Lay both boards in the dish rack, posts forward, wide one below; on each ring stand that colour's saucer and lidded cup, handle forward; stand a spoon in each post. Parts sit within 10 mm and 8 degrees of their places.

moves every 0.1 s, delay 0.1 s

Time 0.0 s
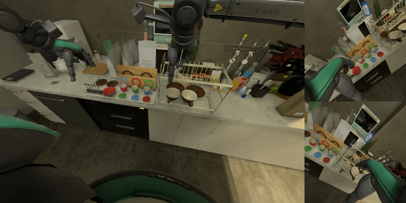C548 R518552334500600500527500596096t515488623i521606624m504606625r487607622l472604602e590509274 L426557347501600500474501404096t515512623i521394624m504394625r487393622l472396602e375517251 E515547

hold
B498497501
B492490504
B483480508
B476471511
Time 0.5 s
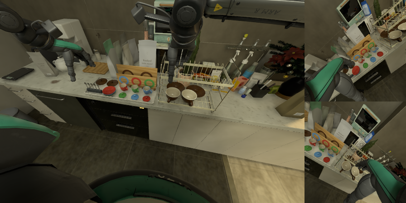C549 R518552334500600499527501596096t515488623i521606624m504606625r487607622l472604602e590509273 L426558346501600500474500403096t515512623i521394624m504394625r487393622l472396602e375517251 E515547

B473467513
B474468513
R502499498 B478473511
B486482507
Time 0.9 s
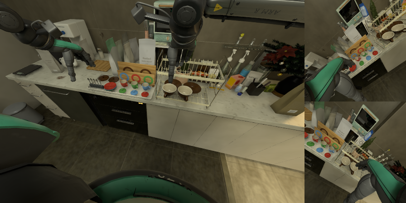C548 R518552334500600500527500596096t515488623i521606624m504606625r487607622l472604602e588509277 L426557347500600501474501404096t515512623i521394624m504394625r487393622l472396602e373517255 E515547

B494492503
hold
hold
hold
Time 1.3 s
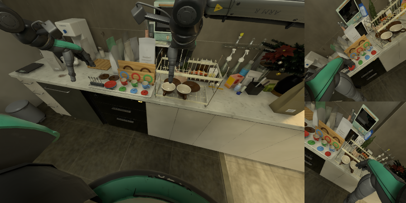C549 R518552334500600500527500596096t515488623i521606624m504606625r487607622l472604602e590509273 L426558347501600500474500403096t515512623i521394624m504394625r487393622l472396602e375517250 E515547

hold
hold
hold
hold
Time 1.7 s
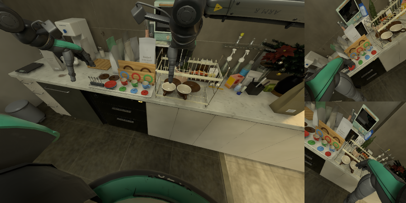C548 R518552334500600500527500596096t515488623i521606624m504606625r487607622l472604602e590509275 L426557347501600501474501404096t515512623i521394624m504394625r487393622l472396602e374517252 E515547

hold
hold
hold
R501501499 L501501499
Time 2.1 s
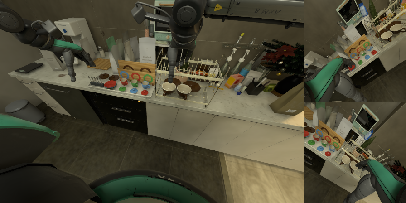C549 R518552334500600500527500596096t515488623i521606624m504606625r487607622l472604602e590509274 L426558347501600500474500403096t515512623i521394624m504394625r487393622l472396602e375517251 E515547

R501506499e500508501 L501506499e501505500
R501514500e501517502 L501513499e501511499
R500522500e501525503 L500521500e501518499
R500525501e501526503 L500525501e501519499
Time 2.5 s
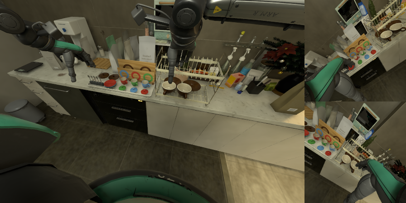C549 R518553334500600500527500596096t515488623i521606624m504606625r487607622l472604602e590509275 L426558346501600500474501404096t515512623i521394624m504394625r487393622l472396602e375516251 E515547

R500527501e501527503 L500528501e502518499
R500526500e501527504 L500526500e502519500
R500521499e501524503 L500521500e502519500
R500519500e501523503 L500519500500500500500e502519500
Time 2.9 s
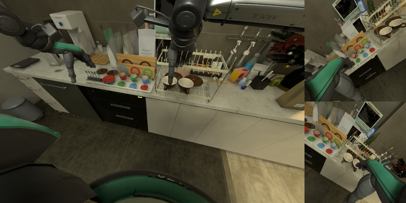C549 R518554332500600500527500596096t515488623i521606624m504606625r487607622l472604602e590510274 L426560345501600500474500403096t515512623i521394624m504394625r487393622l472396602e375514249 E515547

R500521500e501524504 L500521500e502520500
R500522500e501525504 L500522500e502520500
R500522500e501524504 L500521500e502519499
R500521500499500500500e501523504 L500522500e502519499
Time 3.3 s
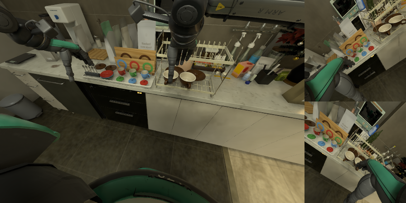C551 R517553330500600500527500596096t515488623i521606624m504606625r487607622l472604602e590510274 L425559343501600500474500403096t515512623i521394624m504394625r487393622l472396602e375512247 E515547

R500520500e501523505 L500521500e502519499
R500519500e501523505 L500519500e502519499
R500521500e502523505 L500519500e503518499
R500521499e502524505 L500521499e503519498
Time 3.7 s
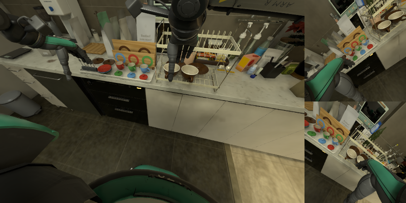C552 R516552328500600499527501596096t515488623i521606624m504606625r487607622l472604602e590510273 L424557341500600500474500403096t515512623i521394624m504394625r487393622l472396602e375510244 E515547

R500519499e502524505 L500520499e503519498
R500514499501500500500e501521505 L500514499e503519497
R500508499e501514504 L500507499e503514498
R500502499
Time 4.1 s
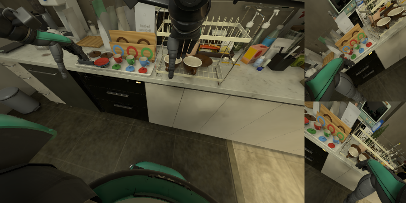C554 R515549324500600500527500596096t515488623i521606624m504606625r487607622l472604602e590509272 L423555337501600500474500403096t515512623i521394624m504394625r487393622l472396602e376508239 E515547

hold
hold
L500502499500500500500
hold
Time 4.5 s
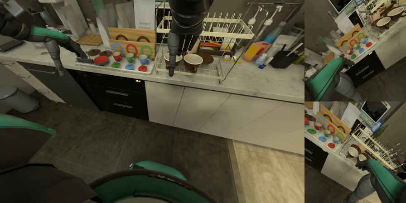C554 R515548324500600500527500596096t515488623i521606624m504606625r487607622l472604602e590509272 L423553336501600500474501403096t515512623i521394624m504394625r487393622l472396602e376508239 E515547

hold
R499501500
R497502498499500503500 L500500500
R494504496498500506500e502501499
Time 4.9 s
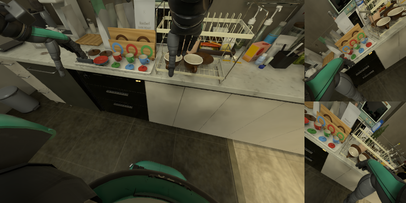C554 R515548324500600500526500596096t515488623i521606624m504606625r487607622l472604602e589510272 L423554336501600500474501403096t515512623i521394624m504394625r487393622l472396602e376508238 E515547

R491506495496501510500e505503498
R487507493495501514500e506503497
R482508490493501518500e508507497
R479506487491502521500e509504495
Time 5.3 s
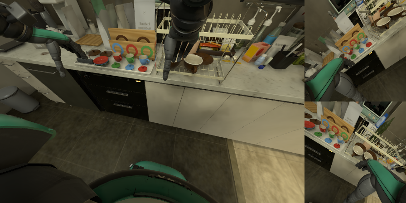C554 R510551321484599494527510596096t515488623i521606624m504606625r487607622l472604602e591511271 L423554336501600500474500403096t515512623i521394624m504394625r487393622l472396602e376508239 E515547

R475504484489504525500e510507495
R473501482487506528500e511507494
R471496481484508531500e514509494
R470489479481509534500e514509492
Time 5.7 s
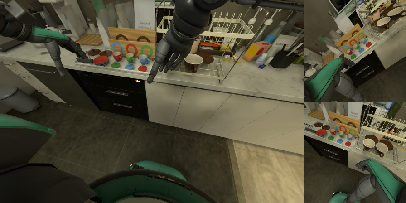C554 R498551314451585482525534591096t515488623i521606624m504606625r487607622l472604602e595513269 L423554336501600500474501403096t515512623i521394624m504394625r487393622l472396602e376508238 E515547

R470483479478512537500e515510491
R472474481475514540500e517512489
R476467484471516542500e517513488
R482459490468518544500e517511486
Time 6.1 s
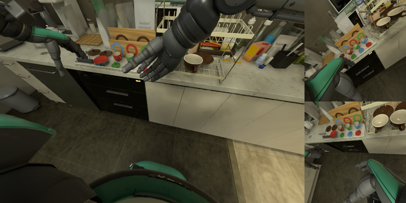C554 R485542306413541474512569571096t515488623i521606624m504606625r487607622l472604602e600516266 L423553336501600500474501403096t515512623i521394624m504394625r487393622l472396602e376508238 E515547

R490452497464520545500e517512485
R499450506460521546500e517514485
R511449515457522547500e516515484
R523452526455523547500e517513482
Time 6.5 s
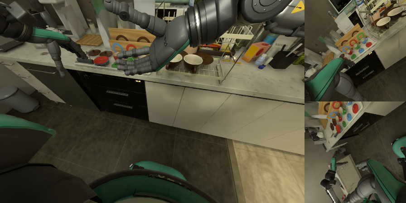C554 R481520307404473498474592530096t515488623i521606624m504606625r487607622l472604602e607521260 L423554336501600500474501403096t515512623i521394624m504394625r487393622l472396602e376508239 E515547

R537456534453524548500
R550463542452525550500
R562469547452526551500
R572477549453527551500
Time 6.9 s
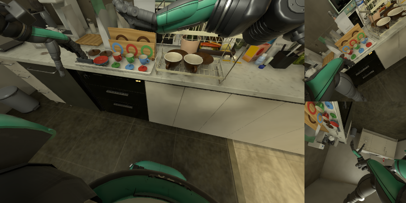C554 R499502323446438557422563494096t515488623i521606624m504606625r487607622l472604602e613525253 L423554336501600500474501403096t515512623i521394624m504394625r487393622l472396602e376508238 E515547

R581488546455528552500
R585499538458529551500
R581499527464527547500e509488478
R572489516471524542500e506479479 Le500500501
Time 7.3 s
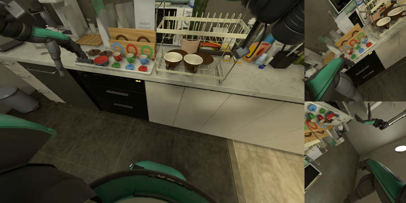C554 R533500342512473595401496511096t515488623i521606624m504606625r487607622l472604602e618524244 L423554336501600500474501403096t515512623i521394624m504394625r487393622l472396602e376508238 E515547

R564481506477522539500e504476479
R558482497479520538500e502477479
R553485490481519538500e502480478
R547488483482518537500e501483479
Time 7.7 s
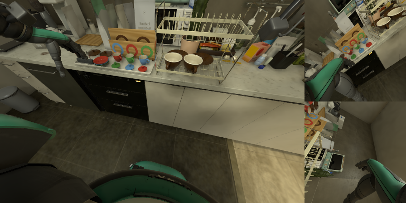C554 R560496343542519589423456546096t515488623i521606624m504606625r487607622l472604602e620516235 L423554336501600500474501403096t515512623i521394624m504394625r487393622l472396602e376508239 E515547

R539491479483517535500e501485480
R532493474485516533500e500487481
R525495472486515531500e501490481
R519497470486513530500e500491482
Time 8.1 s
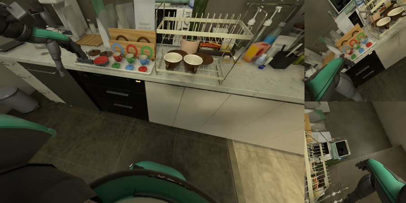C554 R575494334542558570463441571096t515488623i521606624m504606625r487607622l472604602e620510227 L423554336501600500474501403096t515512623i521394624m504394625r487393622l472396602e376508239 E515547

R513496470487511527500e500492483
R511504469487511525500e500496485
R511519469484511522500e502503487
R512531469481511520500e503507489
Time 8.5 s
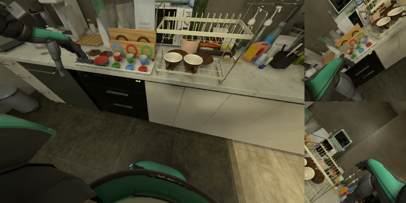C554 R580496321525582552497447585096t515488623i521606624m504606625r487607622l472604602e620507220 L423554336501600500474500403096t515512623i521394624m504394625r487393622l472396602e376508239 E515547

R510532471481511516500
R507528473483509513500
R505522477486507510500
R503516481488506508500
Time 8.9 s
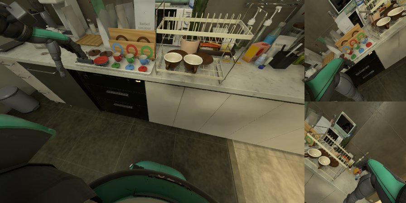C554 R583509309510596528519471594096t515488623i521606624m504606625r487607622l472604602e622511216 L423554336501600500474501403096t515512623i521394624m504394625r487393622l472396602e376508239 E515547

R502511486491505506500
R501506492
R501503497498501501500
hold
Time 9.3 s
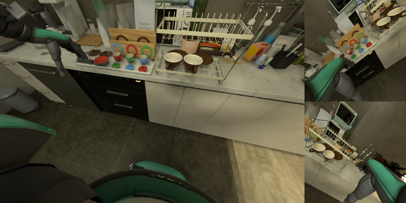C554 R583513303505598518526482595096t515488623i521606624m504606625r487607622l472604602e622512214 L423554336501600500474501403096t515512623i521394624m504394625r487393622l472396602e376508239 E515547

R500500500
hold
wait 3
L502499501500499498500e498506501
L504498501500499497500e496511503
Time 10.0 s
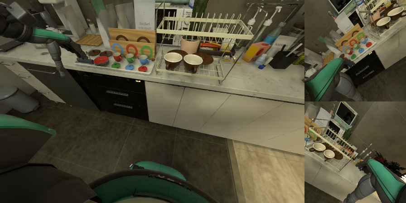C554 R583513303505598517526482595096t515488623i521606624m504606625r487607622l472604602e622512214 L423554336501600500474501403096t515512623i521394624m504394625r487393622l472396602e376508239 E515547

L506496502500499495500e495516504
L508495502500499494500e495518507
L510495503500499493500e494521508
L513492504501499493500e495522512
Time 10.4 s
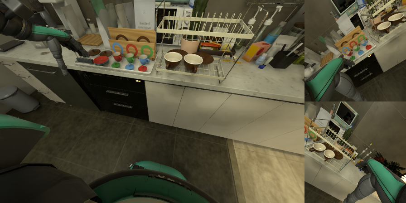C554 R583513303505598517526482595096t515488623i521606624m504606625r487607622l472604602e622512214 L426552337508600500476502403096t515512623i521394624m504394625r487393622l472396602e374514240 E515547

L517490504500500493500e495524515
L521488504500501493500e497524521
L523486505500502493500e498523523
L526483505500502494500e500518526
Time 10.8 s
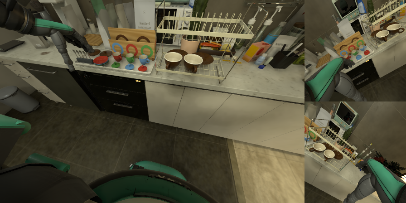C554 R583513303505598517526482595096t515488623i521606624m504606625r487607622l472604602e622512214 L434548339518598501476505403096t515512623i521394624m504394625r487393622l472396602e372523246 E515547

L528481503500502496500e502515530
L529478502501502498500e504511533
L529475502502503499500e507504532
L528474500502503501500e508498532
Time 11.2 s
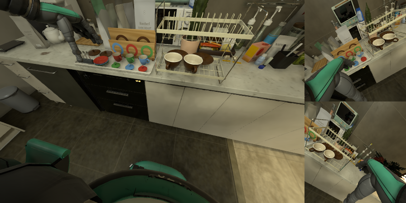C554 R583513303505598517526482595096t515488623i521606624m504606625r487607622l472604602e622512214 L445540340523597501473507404096t515512623i521394624m504394625r487393622l472396602e373529258 E515547

L527472498503502502500e510494530
L525471497504501504500e511491529
Re499499499 L522472496504500505500e511485524
L518473495505499506500e512480519
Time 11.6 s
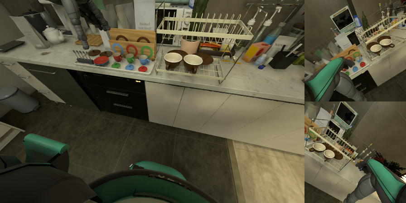C554 R584513303505598517526482595096t515488623i521606624m504606625r487607622l472604602e622512214 L455530339519598504470510405096t515512623i521394624m504394625r487393622l472396602e377528270 E515547

L516472494505498506500e511478516
L513471494506498506500e511477513
L510478495505498506500e509480509
L507480495504497505500e507481505
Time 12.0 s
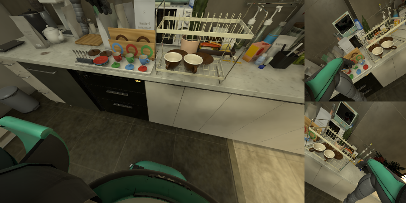C554 R583513303505598517526482595096t515488623i521606624m504606625r487607622l472604602e622512214 L461519337511599511472514405096t515512623i521394624m504394625r487393622l472396602e381520277 E515547

L505484495503497504500e505485503
L503488496503498503500e504490502
L502492498502499502500e503492501
hold
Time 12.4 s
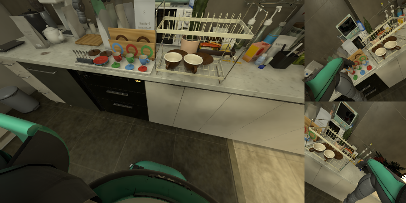C554 R583513303505598517526482595096t515488623i521606624m504606625r487607622l472604602e622512214 L463513336505599516474517405096t515512623i521394624m504394625r487393622l472396602e384513279 E515547

hold
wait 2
E498498
E485482
E463457
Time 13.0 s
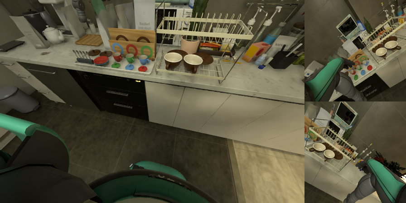C554 R583513303505598517526482595096t515488623i521606624m504606625r487607622l472604602e622512214 L463513336505599516474517405096t515512623i521394624m504394625r487393622l472396602e384512279 E515547

E444435
E440431
E456449
hold
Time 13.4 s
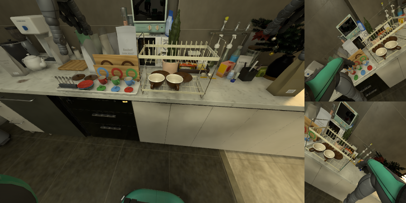C543 R569517314502598517509482598096t515488623i521606624m504606625r487607622l472604602e623516233 L445517326502599517491517402096t515512623i521394624m504394625r487393622l472396602e377516256 E505535

hold
hold
hold
hold
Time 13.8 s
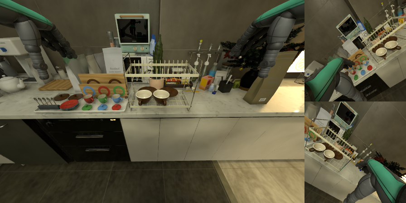C537 R562519319500598518501482598096t515488623i521606624m504606625r487607622l472604602e622518243 L437520320500599517499517401096t515512623i521394624m504394625r487393622l472396602e375519245 E500530

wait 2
Rt500497499i500504498m500502499
Rt499489495i500513494m500508496r500505498l500502499
Rt498482489i500519488m500515490r500509495l499507495
Rt501481486i500519486m500515489r500518488l498515488
Rt503486488i500513488m500515488r500518486l498516485
Rt500493493m500510492l499511489
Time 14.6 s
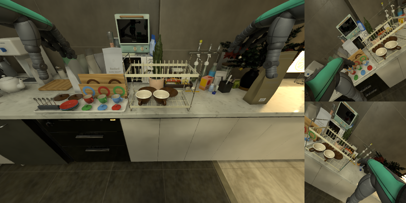C537 R562519319500598518501482598096t514470613i521623614m504620616r487617616l471611597e622518243 L437520320500599517499517401096t515512623i521394624m504394625r487393622l472396602e375519245 E500530

Rr500507494
Rt499499499l499504496
R499501500500500501500t500503502i500496503m500497503r500497503l501497503
R495508504501502505500t501508507i500494505m500495504r500495505l501497503
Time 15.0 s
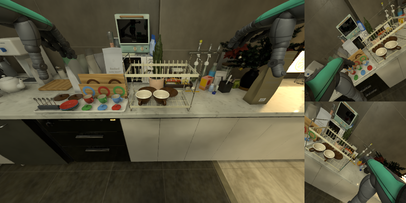C537 R562519319500598518501482598096t514464606i521630607m504630608r487631605l471620589e622518243 L437520320500599517499517401096t515512623i521394624m504394625r487393622l472396602e375519245 E500530

R491516509503505509500t500510508m500495504r500494505
R487525514504507513500t500503503i500495504m500495504r500494505
R484530517505509515500t500501501i500495504m500495504r500495503
R483532519505509517500r500497502
